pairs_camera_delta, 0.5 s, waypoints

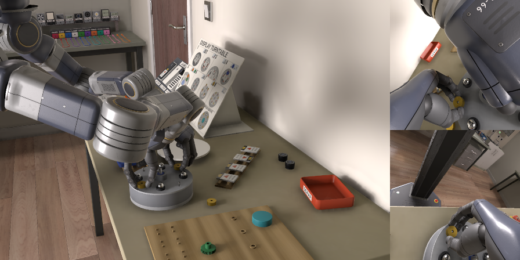R -130 129 1143, 2 93 36, -95 -10 29, 16, tips 16 32 124, 24 63 125, 6 62 125, -10 43 56, -22 42 51. L -45 90 1234, 3 93 36, -91 -12 39, 16, tips 15 -31 124, 24 -63 126, 6 -61 124, -10 -43 56, -22 -42 51. Base. Camera 596, -2 -93 -36

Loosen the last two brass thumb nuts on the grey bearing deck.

R: position x=+0 y=+0 z=+0 rotation rx=+0.3 ry=+28.3 rz=+10.6 grip=+9 thumb thumb_x=+0 thumb_y=-4 thumb_z=+0 index index_x=+0 index_y=+5 index_z=+0 middle middle_x=+0 middle_y=+5 middle_z=+0 ring ring_x=-1 ring_y=-1 ring_z=+0 little little_x=+0 little_y=+0 little_z=+0 | L: position x=+1 y=+1 z=+0 rotation rx=+0.8 ry=+28.1 rz=+11.5 grip=+9 thumb thumb_x=+0 thumb_y=+4 thumb_z=+0 index index_x=+0 index_y=-5 index_z=+0 middle middle_x=+0 middle_y=-4 middle_z=+0 ring ring_x=+0 ring_y=+0 ring_z=+0 little little_x=+0 little_y=+0 little_z=+0 | base forward=+0 left=+0 turn_left=+0.0
